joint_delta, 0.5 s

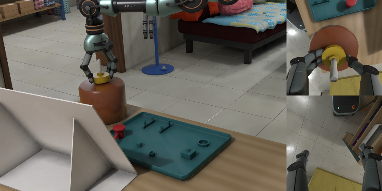R joints 15 -6 98 -7 -113 -91, 487 -203 200, 0 0 -100, 0 100 0, 126, tips 0 -75 146, 12 74 147, -12 74 147. L joints 39 -7 51 -6 -90 -130, 612 176 148, 0 1 -100, 70 71 0, 50, tips 0 34 145, 12 -33 146, -12 -33 147. Torso joints 931. Base. Camera 238 1530 645, 16 -91 -38, -99 -14 -7

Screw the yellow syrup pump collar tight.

L503498495496501346486t500484496i500512498m500512498 B500500500
